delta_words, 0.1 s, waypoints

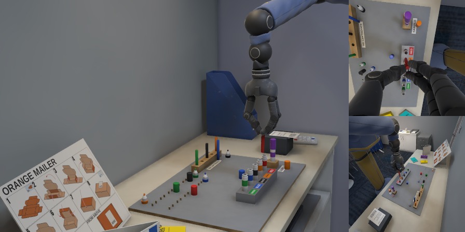R 292 404 1506, 4 100 -2, 89 -4 -46, 0, tips 0 -12 176, 15 11 179, -15 7 176. Base. Camera 603, -1 23 97, 100 3 0

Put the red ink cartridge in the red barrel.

R down 6 tipaway 0 open 1t500505498i500493497m500500501 B500499500
